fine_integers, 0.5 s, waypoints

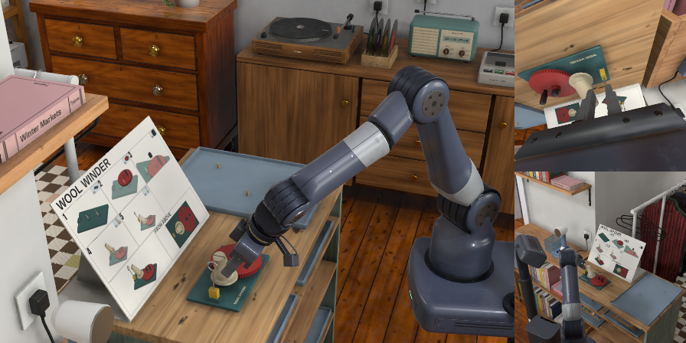R 579 249 102, 53 -14 -84, 25 97 0, 21. Base. Camera 389 1437 1039, 10 -86 -51, -99 -11 -1
57924,24914,10197,3240,25505,-946,2079,0,0,0

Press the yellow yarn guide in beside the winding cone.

50687,23008,16863,3251,25513,-967,2079,-3,-7,0
